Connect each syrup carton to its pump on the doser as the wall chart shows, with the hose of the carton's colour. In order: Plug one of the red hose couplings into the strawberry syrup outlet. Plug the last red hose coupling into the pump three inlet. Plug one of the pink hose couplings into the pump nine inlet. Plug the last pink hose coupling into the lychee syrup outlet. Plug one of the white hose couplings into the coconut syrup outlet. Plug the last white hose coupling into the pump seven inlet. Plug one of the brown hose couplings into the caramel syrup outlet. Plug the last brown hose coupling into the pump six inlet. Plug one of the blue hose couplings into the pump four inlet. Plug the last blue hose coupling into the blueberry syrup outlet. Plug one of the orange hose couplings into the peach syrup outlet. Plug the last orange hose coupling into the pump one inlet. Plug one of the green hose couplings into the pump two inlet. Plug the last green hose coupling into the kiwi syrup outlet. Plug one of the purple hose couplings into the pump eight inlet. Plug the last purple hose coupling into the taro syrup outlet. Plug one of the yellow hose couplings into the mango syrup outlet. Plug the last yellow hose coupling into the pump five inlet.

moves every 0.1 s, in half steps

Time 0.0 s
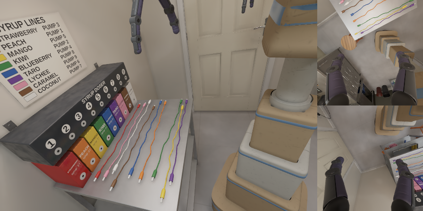C535 R614531481500600500436500423126t500426646i500574647e666444485 L498516346500600500564500577126t500575646i500426647e519435295

R503498499 L503498499
B501499496
B504498487
B508496474
B512493461
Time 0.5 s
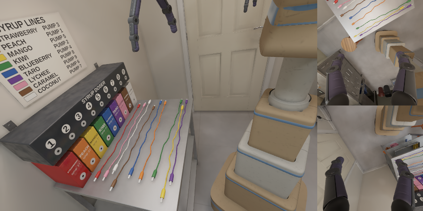C535 R619531482500600500432500427126t500426646i500574647e670444484 L495516354500600500568500574126t500575646i500426647e516435300

B515491449
B518489439
R504498499 B520488432
B522486426
B522486424
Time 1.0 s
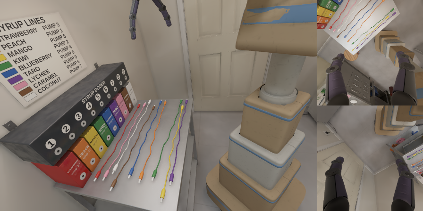C535 R642531490500600500416500445126t500426646i500574647e691444479 L492516395500600500583500555126t500575646i500426647e499435335

B522486424
B522486426
B520487431
B518489439
B516491447
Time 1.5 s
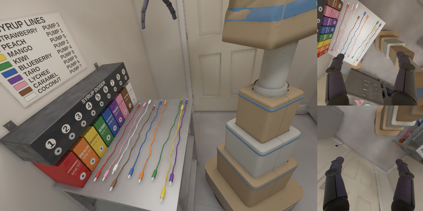C535 R666531490500600500406500466126t500426646i500574647e714444467 L498516433500600500594500534126t500575646i500426647e491435377

B512493458
L498498495 B508495471
B505497485
hold
hold
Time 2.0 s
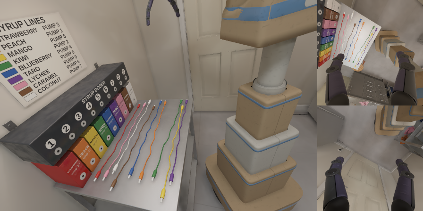C535 R676531489500600500403500475126t500426646i500574647e721444461 L503515447500600500597500526126t500575646i500426647e490435393

B500500500
R499500497 L499502497
R501510498e492502497 L501510498e508504503
R503522499e490508492 L503520499e513512500
R503532499e491520490 L501530496e515524499
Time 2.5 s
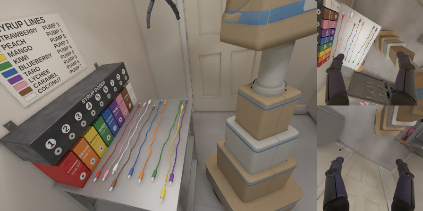C535 R676534489500600500403500475126t500426646i500574647e720445461 L502519448500600500597500526126t500575646i500426647e491436393

R501540498e491530495 L501540496e511532500
R499548496e492536499 L501550498e507538505
R499550496e493536502 L501550498e504538506
R501544498e494536500 L499546497e505538504
R501540498e494536498 L499540497e506538502
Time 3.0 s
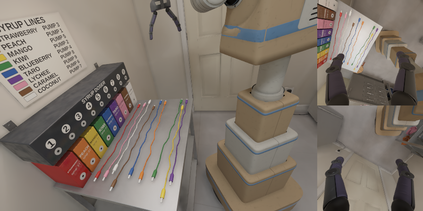C535 R675547489500600500403500475126t500426646i500574647e718454460 L502532447500600500597500525126t500575646i500426647e493446393

R501540498e494538498 L501540496e506540502
R501540498e496538499 L501540496e506540502
R501536498e496538499 L501536498e506538502
R501540496e496538499 L501538498e505538504
R501540498e496536501 L501540498e503538503
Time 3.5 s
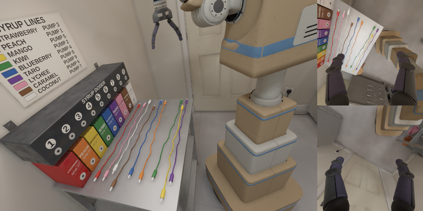C535 R676559489500600500403500475126t500426646i500574647e717464459 L502543447500600500597500525126t500575646i500426647e494456393

R501538498e496536501 L501538496e505538504
R501536498e496536499 L501536498e506538502
R501540496e496538501 L501540498e505540504
R501540496e496538501 L501540496e503540503
R501538498e496538501 L501538496e504538501
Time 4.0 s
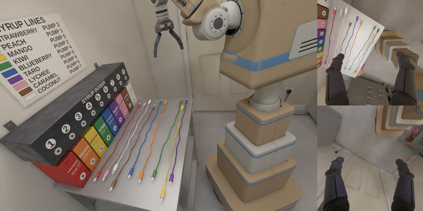C535 R676570489500600500403500475126t500426646i500574647e716474459 L502554447500600500597500526126t500575646i500426647e495466393

R501536498e494536500 L501538498e506536502
R501538498e494536500 L499538497e505538504
R501536498e494536498 L499534497e506536502
R499528497e496534492 L501526498e511534500
R499516497e494522492 L501516496e511522500
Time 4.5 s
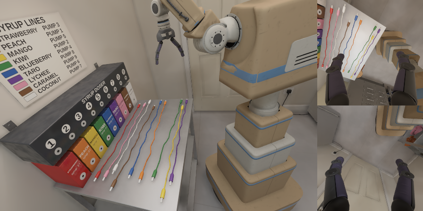C535 R675579489500600500403500475126t500426646i500574647e715484458 L502564447500600500597500525126t500575646i500426647e497476392

Re495506496 L501506496e506508500
hold
hold
hold
hold
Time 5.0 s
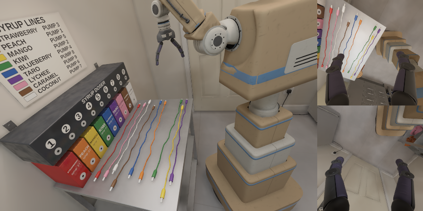C535 R675579489500600500403500475126t500426646i500574647e715484457 L502564447500600500597500526126t500575646i500426647e498477392

L493508491500492500500t500493500i500507500e485512501
L480520484500482500500t500488500i500512500e473520497
L464536475503466499500t500489500i500511500
L451550464504450499500t500491500i500511500
L441562456506434500500t500493500i500511500
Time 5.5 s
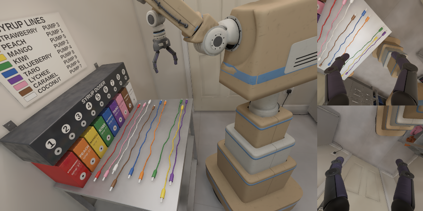C535 R675579489500600500403500475126t500426646i500574647e715484457 L494573442501600502585498553102t500560646i500441647e490483388

R501498496 L436570452510424501500t500495500i500511500
L436570452512420502500t500495500i500511500
L439566455514418503500t500494500i500511500
L442562459513416505500t500493500i500511500
L446558462512416508500t500492500i500511500
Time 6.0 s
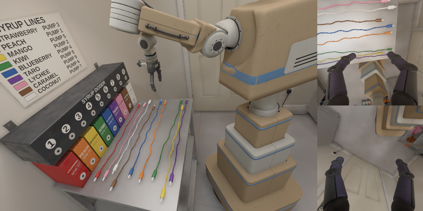C535 R675579489500600500403500475126t500426646i500574647e715484457 L477592430495599512526490596076t500550646i500458647e478501373

L449554465512416508500t500492500i500512500e490532473
L451552466514414509500t500492500i500512500e494522481
L451550464513414511500t500492500i500505500
L456544463511416510500t500492500i500504500
L457542459514414509500t500489500
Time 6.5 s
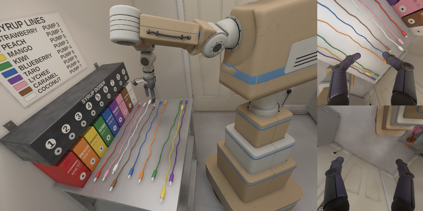C535 R675579489500600500403500475126t500426646i500574647e715484457 L464606421478597512452479585052t500537646i500469647e476508368

L458540456514416507500t500497499i500508498
L461538448516418508500t500487497i500523493
L462536438518416509500t500495499i500506499
L464532428520418509500t500486497i500512496
L465530418524418511500t500502501i500487503
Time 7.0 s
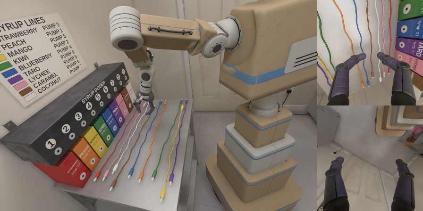C535 R675579489500600500403500475126t500426646i500574647e715484457 L453617405464593506410464524022t500523644i500484643e476510365

L464526411526420511500i500488503
L461524406526420511500t500507502
L454520403528420512500
L450514408529424508500
L443508408534422506500
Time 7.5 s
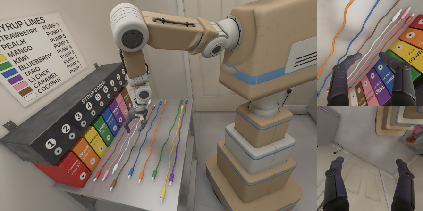C535 R675579489500600500403500475126t500426646i500574647e715484457 L442622383455589499420459456042t500530646i500471647e479509359

L446506413534424506500
L450504413534424506500
L456504415534426506500
L464502422527432507500
L471502431519440507500e505518480
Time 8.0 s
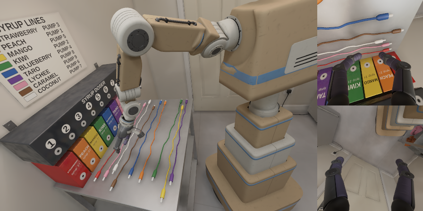C535 R675579489500600500403500475126t500426646i500574647e715484457 L428625359452588493476479405042t500530646i500471647e482511352

L482502449511456504500
L490500467505472504500
L495498483501486503500
L498498493499494502500
hold
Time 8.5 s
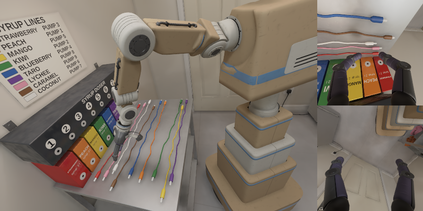C535 R675579489500600500403500475126t500426646i500574647e715484457 L426625352452587487495483402042t500530646i500471647e482513351

hold
L503496497500500500500
hold
L503496499
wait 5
L505494498
hold
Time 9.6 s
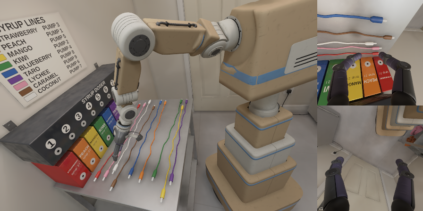C535 R675579489500600500403500475126t500426646i500574647e715484457 L426625352452587487495482402042t500530646i500471647e482513351

hold
hold
L505498493502496501500
L509498486502490501500
L513496481503480503500
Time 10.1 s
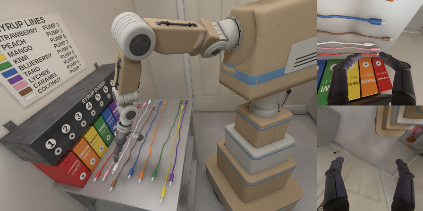C535 R675579489500600500403500475126t500426646i500574647e715484457 L427625350453587485500483401042t500530646i500471647e482513350

L516494480505472504500
L517486481504468506500
L516482480502464507500
L502492475500464506500
L481506470499464508500
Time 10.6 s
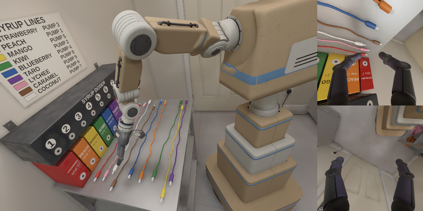C535 R675579489500600500403500475126t500426646i500574647e715484457 L429624344454585473531487406042t500530646i500471647e483513350

L450518472501464509500
L425524478500464511500
L411526488502464513500
L414522497504464514500
L425520503504464514500
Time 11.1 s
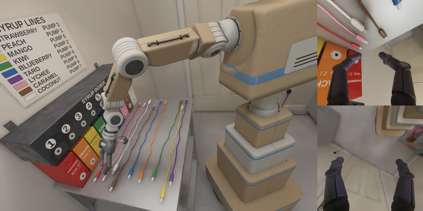C535 R675579489500600500403500475126t500426646i500574647e715484457 L409630340457581460562493421042t500530646i500471647e473528360

L440520508501466515500
L451522512500472513500
L464522513500480511500
L477518511
L487512508499496504500
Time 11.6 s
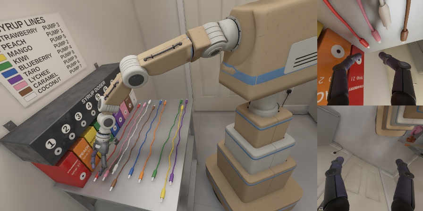C535 R675579489500600500403500475126t500426646i500574647e715484457 L398636342460578453576500435042t500530646i500471647e469544374

L494504504
L499500502
L501498498
L501498498
hold
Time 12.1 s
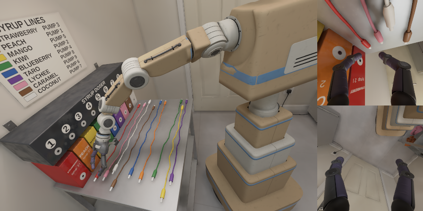C535 R675579489500600500403500475126t500426646i500574647e715484457 L397637343459578452576500435042t500530646i500471647e469547377

hold
hold
L499508504501500503500t500495500i500505500
L494520506503500503500
L494526506503500503500t500495500i500505500
L494524504t500495500i500505500
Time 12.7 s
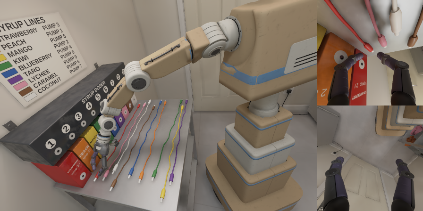C535 R675579489500600500403500475126t500426646i500574647e715484457 L396640344458578453576501435034t500525646i500475647e469552379

L497520503501500503500t500495500i500505500
L499514502t500495500i500505500
L502510501t500495500i500505500
L503506499t500495500i500505500
L503504499t500495500i500505500
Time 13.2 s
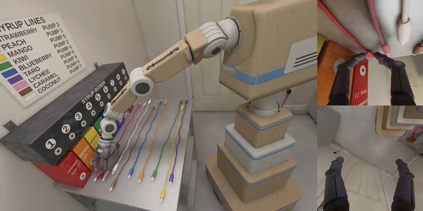C535 R675579489500600500403500475126t500426646i500574647e715484457 L395646345458578453576503435018t500517646i500483647e471559382

L503502499t500495500i500505500
L503500499t500499500i500502499
Lt500494498i500511496
Lt500489494i500519491
Lt500484493i500523489
